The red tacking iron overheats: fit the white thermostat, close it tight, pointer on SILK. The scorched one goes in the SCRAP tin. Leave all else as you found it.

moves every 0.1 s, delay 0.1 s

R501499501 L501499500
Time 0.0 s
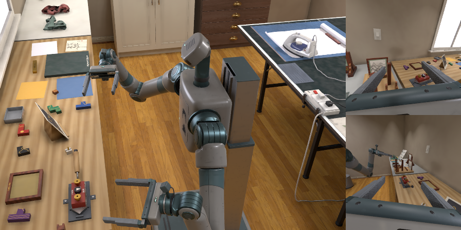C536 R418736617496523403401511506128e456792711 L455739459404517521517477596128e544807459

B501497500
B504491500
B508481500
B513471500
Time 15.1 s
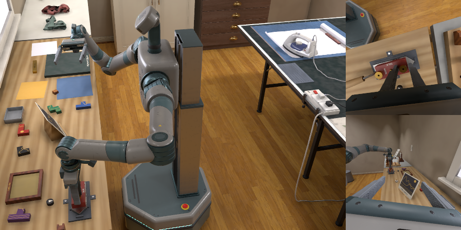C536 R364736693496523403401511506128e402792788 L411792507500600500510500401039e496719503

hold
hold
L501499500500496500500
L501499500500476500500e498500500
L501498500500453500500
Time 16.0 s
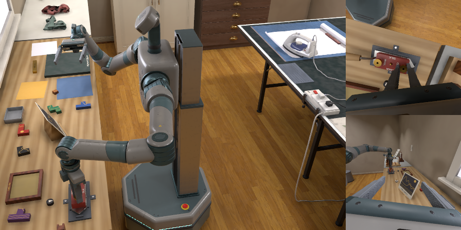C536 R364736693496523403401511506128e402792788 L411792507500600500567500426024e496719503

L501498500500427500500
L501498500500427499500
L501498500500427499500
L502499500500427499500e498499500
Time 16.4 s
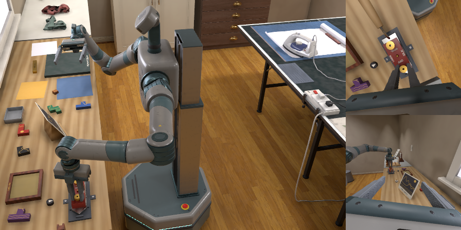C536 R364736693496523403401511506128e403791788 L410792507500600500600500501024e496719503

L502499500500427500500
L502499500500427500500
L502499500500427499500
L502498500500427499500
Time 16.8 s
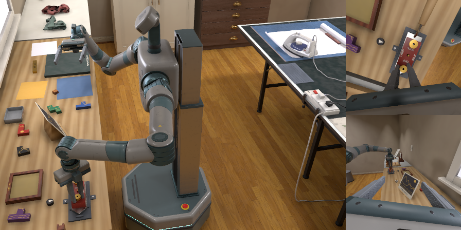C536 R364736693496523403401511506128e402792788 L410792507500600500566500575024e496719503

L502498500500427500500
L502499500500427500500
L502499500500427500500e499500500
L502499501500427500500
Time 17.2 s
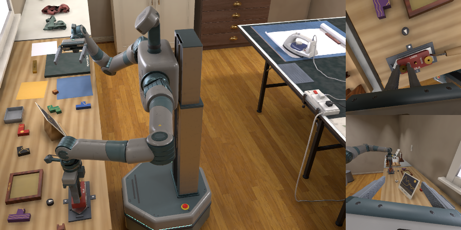C536 R364736693496523403401511506128e402792788 L410792507500600500487500599024e496718503

L502499501500427500500
L502499501500428500500
L502498501500428500500
L501498501500427500500e497498500
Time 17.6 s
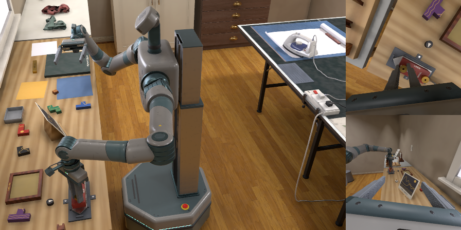C536 R364736693496523403401511506128e402792788 L411792507500600500417500556024e496719503

L501498501500427500500
L501498501500427500500
L501499501500428500500
L501499501500427500500
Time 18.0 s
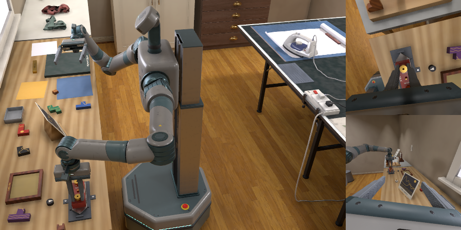C536 R364736693496523403401511506128e402792788 L411792506500600500403500474024e496719503

L501499501500428500500
L500499501500444500500
L500499501500467500500
hold
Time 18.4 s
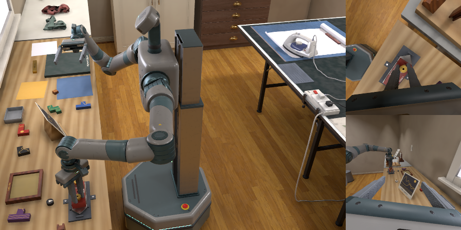C536 R364736693496523403401511506128e402792788 L411792507500600500451500413024e496718503

hold
hold
hold
L501499501500524500511e498502500
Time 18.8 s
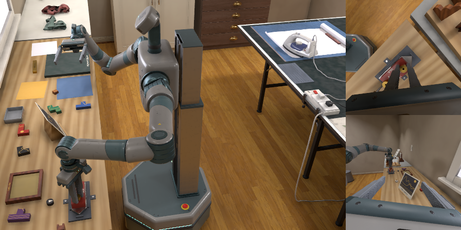C536 R364736693496523403401511506128e402792788 L411792507500600500462500408024e495717503

L501499501500548500500
L501499501500565500500
L501498501500571501500
L501498501500572501500
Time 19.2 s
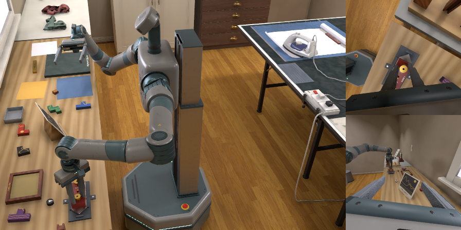C536 R364736693496523403401511506128e402792788 L411792507500600500427500431035e495718503

L501498501500573500500
L501499500500573500500e497499500
L501499500500574500500
L501499501500574500500
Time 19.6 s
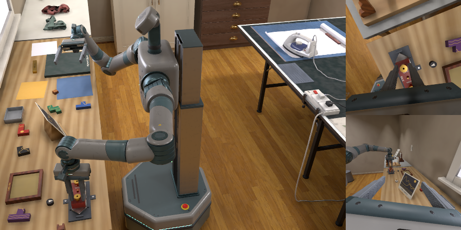C536 R364736693496523403401511506128e402792788 L411792507500600500400500509035e496718503

L501499501500573501500
L501498501500573501500
L501499501500573500500e498500500
L501499501500573500500
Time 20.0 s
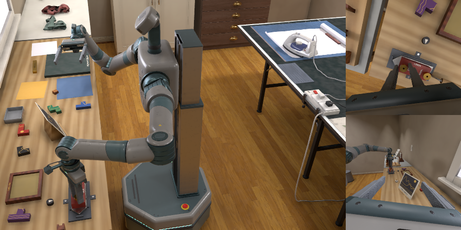C536 R364736693496523403401511506128e402792788 L411792507500600500442500581035e496719503

L501499501500573500500
L501498501500574500500
L501498500500574500500
L501499501500574500500
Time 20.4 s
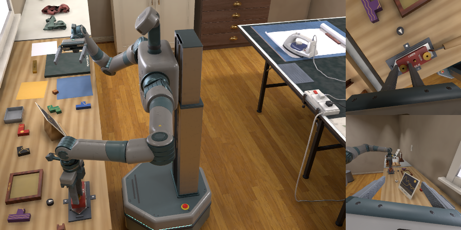C536 R364736693496523403401511506128e402792788 L411792507500600500523500597035e496719503

L501499501500573500500
L501499501500573500500e499502499
L501499500500573500500
L502499500500573500500
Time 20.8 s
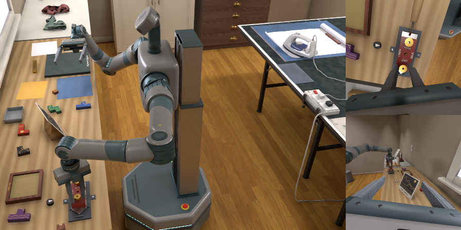C536 R364736693496523403401511506128e402792788 L411792507500600500589500546035e495718503

L501499500500573500500
L501498501500573500500
L501498501500574500500
L501499501500571500479
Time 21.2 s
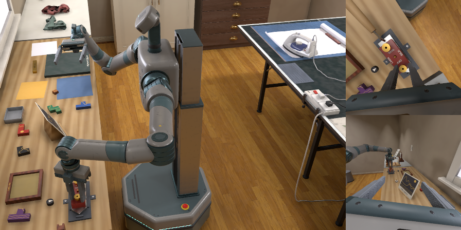C536 R364736693496523403401511506128e403791788 L411792507500600500593500464035e496719503

L501499501500535500500
L501499500500489500500e499501500
L501499500500451500500
L501499500500434500500
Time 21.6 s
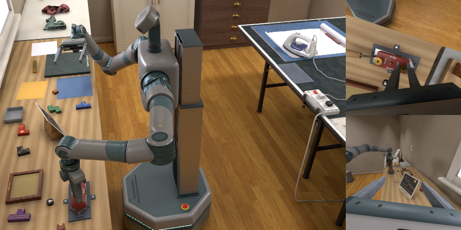C536 R364736693496523403401511506128e403791788 L411792507500600500566500425023e496719503

L501499500500428500500
L501499500500427500500
L501499500500426500500
L501499500500426500500
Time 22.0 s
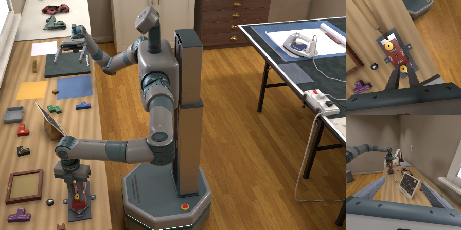C536 R364736693496523403401511506128e402791788 L411792507500600500600500494023e496719503

L502499500500426500500e498500500
L502499500500426500500
L502499500500426500500
L502499500500426500500
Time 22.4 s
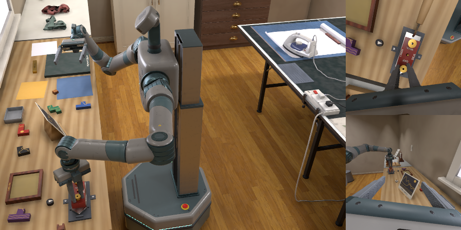C536 R364736693496523403401511506128e402792788 L410792507500600500570500572023e496719503

L502499500500426500500
L502499500500426500500e498499500
L502499500500427500500
L502499501500427500500
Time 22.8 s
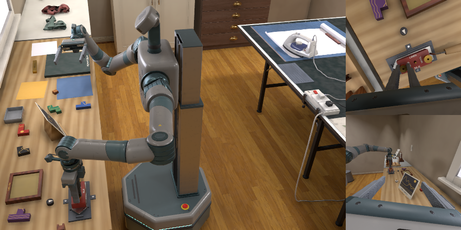C536 R364736693496523403401511506128e402791788 L410792507500600500492500600023e496719503

L502499501500426500500
L502499501500426500500
L501499501500426500500e498499500
L501499501500427500500
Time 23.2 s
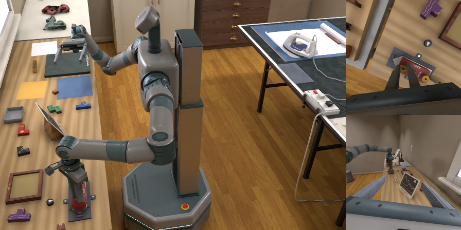C536 R364736693496523403401511506128e403791788 L411792507500600500419500559023e496718503

L501499501500427500500
L501499501500427500500
L501499501500426500500
L501499501500426500500
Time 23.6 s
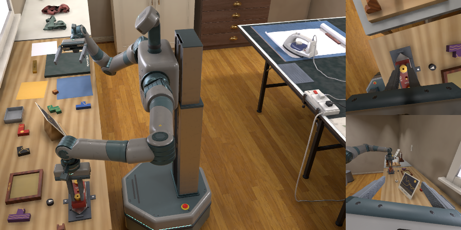C536 R364736693496523403401511506128e402792788 L411792507500600499402500478023e496718503

L501499501500427500500e498498500
L501499501500441500500
L500499501500464500500
hold
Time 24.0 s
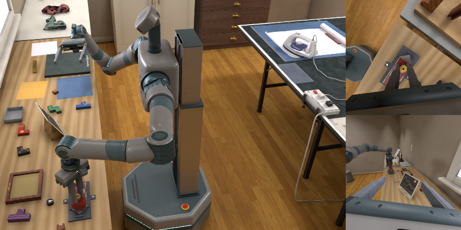C536 R364736693496523403401511506128e402791788 L411791507500600500450500414023e496718503

hold
hold
hold
L501499501500524500512
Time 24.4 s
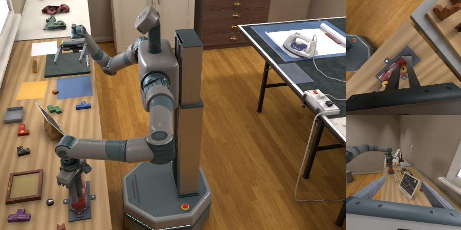C536 R364736693496523403401511506128e403791788 L411791507500600500462500407023e495718503

L501499501500548500500
L501499501500565500500
L501498501500571500500
L501499501500573500500
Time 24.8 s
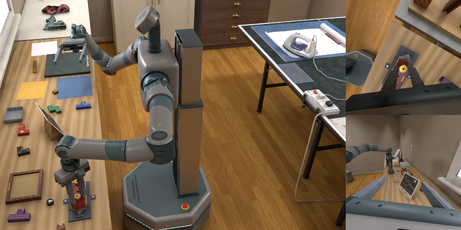C536 R364736693496523403401511506128e403791788 L411792507500600500427500431035e495718503

L501499500500573500500e498501500
L501499500500573500500
L501499500500573500500
L501498501500573500500
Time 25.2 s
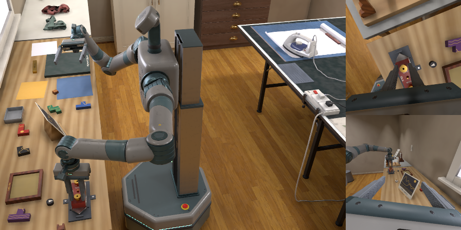C536 R364736693496523403401511506128e402792788 L411792507500600500400500509035e495718503

L501498501500574500500
L501499501500574500500
L501499501501573500500e499501500
L501499501501573500500
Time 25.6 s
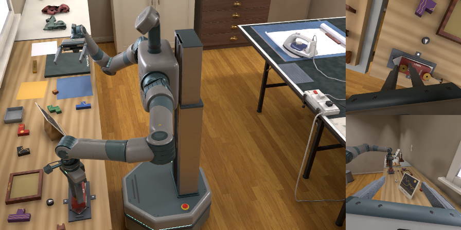C536 R364736693496523403401511506128e402792788 L411791507500600500442500581035e496718503

L501499501500573500500
L501498501500574500500
L501498501500574500500
L501499501500573500500
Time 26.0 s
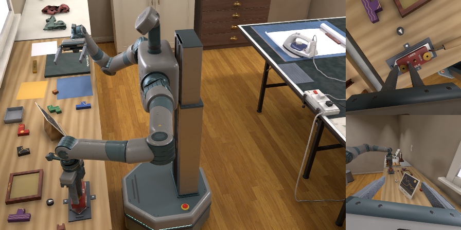C536 R364736693496523403401511506128e402792788 L411792507500600500523500597035e495718503

L501499501500573500500e499503499
L501499501500573500500
L502499500500573500500
L501499500500573500500
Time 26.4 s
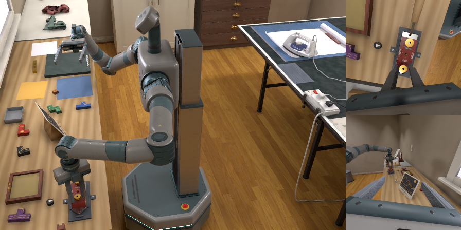C536 R364736693496523403401511506128e403791788 L411791507500600500589500546035e495719503

L501499500500574500500
L501498501500574500500
L501499501500573500500
L501499501500570500480
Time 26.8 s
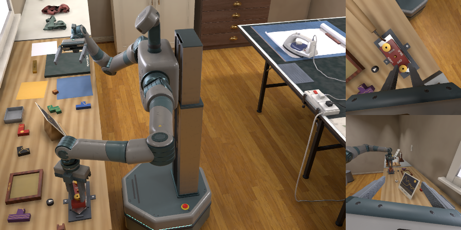C536 R364736693496523403401511506128e403791788 L411792507500600500593500463035e496719503

L501499501500535500500
L501498500500489500500
L501498500500452500500e498501500
L501498500500434500500
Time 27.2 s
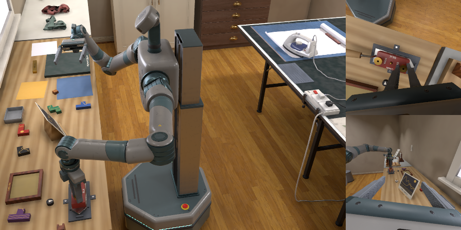C536 R364736693496523403401511506128e403791788 L411792507500600500566500425025e496719503

L501498500500428500500
L501498500500427500500
L501498500500426500500
L501498500500426500500
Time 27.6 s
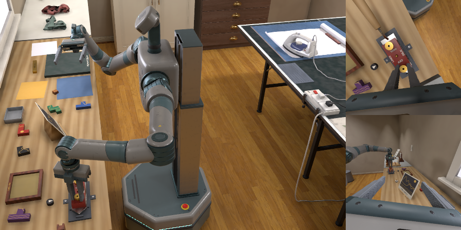C536 R364736693496523403401511506128e402791788 L411792507500600500600500494025e496719503

L501498500500426500500
L502498500500427500500
L502498500500427500500e498500500
L502498500500426500500
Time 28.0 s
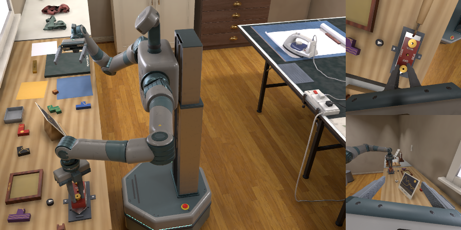C536 R364736693496523403401511506128e402792788 L410792507500600500570500572025e496719503

L502498500500426500500
L502498501500426500500
L502498501500426500500
L502498501500426500500e498499500
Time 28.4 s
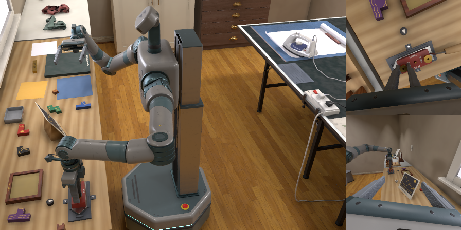C536 R364736693496523403401511506128e402791788 L410792507500600500492500600025e496719503

L501498500500427500500
L501498500500427500500
L501498500500427500500
L501498501500426500500
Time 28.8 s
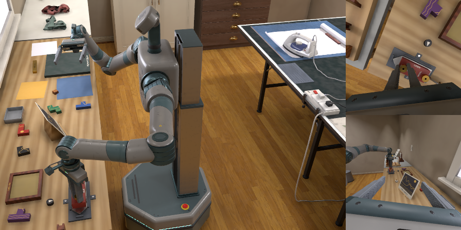C536 R364736693496523403401511506128e402791788 L411791507500600500419500559025e496719503

L501498501500426500500
L501498501500427500500e498499500
L501498501500427500500
L501498501500427500500
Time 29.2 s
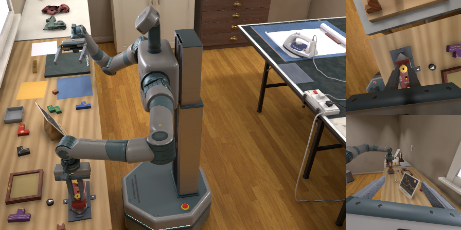C536 R364736693496523403401511506128e402792788 L411791507500600500403500478025e496718503

L501498501500427500500
L501498501500441500500
L500498500500464500500
hold
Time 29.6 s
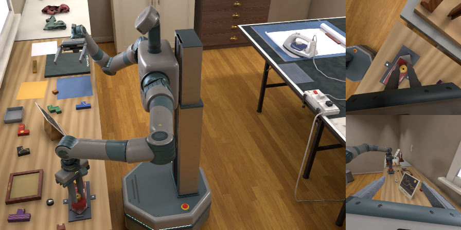C536 R364736693496523403401511506128e402792788 L411791507500600500450500414025e496718503

hold
hold
hold
L501498501500524501511
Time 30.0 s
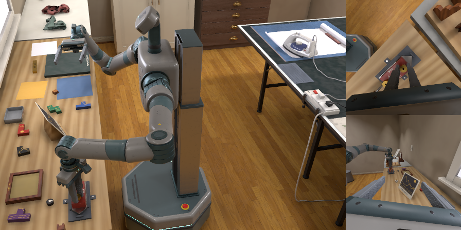C536 R364736693496523403401511506128e402792788 L411791507501600500462500407025e495717503

L501498501500548501500
L501499501500566500500e499501500
L501499501500571500500
L501499501500573500500
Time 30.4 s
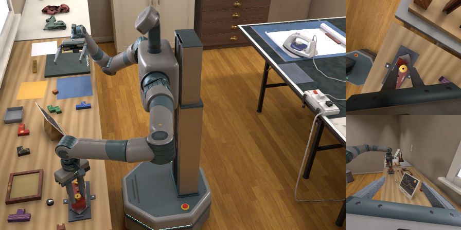C536 R364736693496523403401511506128e402792788 L411791507500600500427500431036e496718503

L501499501500573500500
L501499501500573500500
L501499501500573500500
L501499501500573501500e498501500
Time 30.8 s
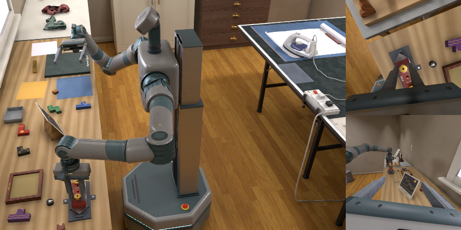C536 R364736693496523403401511506128e402792788 L411791507500600500400500509036e495718503

L501499501500574501500
L501499501500574500500
L501499500500573500500e497500500
L501498500500573500500
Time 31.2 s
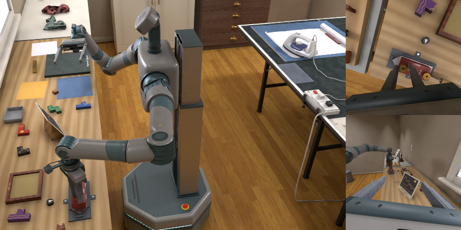C536 R364736693496523403401511506128e402792788 L411791507500600500442500581036e496718503

L501499501500573500500
L501498501500574500500
L501499501500574500500
L501498501500573500500
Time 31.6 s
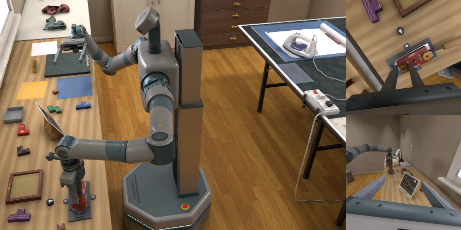C536 R364736693496523403401511506128e402792788 L411791507500600500523500597036e496719503

L501499501500573500500e498500500
L501499501500573500500
L501499500500573500500
L501499500500573500500
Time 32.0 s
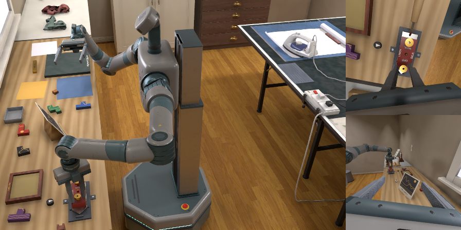C536 R364736693496523403401511506128e402792788 L411791507500600500589500546036e496719503

L501499500500573500500
L501499501500574500500
L501498501500574500500e497499500
L501498501500571500479
